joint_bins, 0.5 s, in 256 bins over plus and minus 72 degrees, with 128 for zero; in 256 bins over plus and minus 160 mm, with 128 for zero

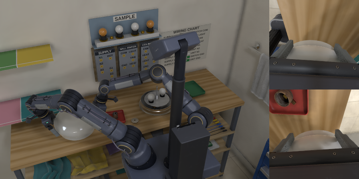R joints -34 72 37 61 -42 60 -19, 414 299 962, -1 33 -95, -100 -1 0, 110. L joints 49 34 6 65 -4 80 -133, 412 545 965, 1 -33 -94, 100 1 0, 110. Torso joints 533. Base. Camera -819 460 2042, 77 -26 -58, -34 -94 -3

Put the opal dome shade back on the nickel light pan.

147 104 134 158 131 127 127 255 116 108 131 154 129 122 145 254 128 128 128 128
